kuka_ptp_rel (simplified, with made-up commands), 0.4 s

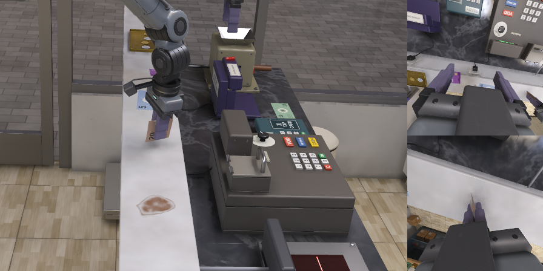R joints -56 130 18 103 -40 21 109, 430 -397 1133, -8 15 -99, 43 -89 -17, 6. L joints 60 -21 -9 53 -5 -115 27, 643 -8 1297, 0 0 -100, 0 -100 0, 94. Torso joints 749. Base. Camera 333 -1875 1890, 12 88 -45, 99 -10 8

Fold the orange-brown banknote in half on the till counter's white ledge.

R: PTP_REL {A1 -6.49, A2 -0.99, A3 1.34, A4 -12.85, A5 3.26, A6 20.99, A7 -6.50}
R: GRIP(6.1)
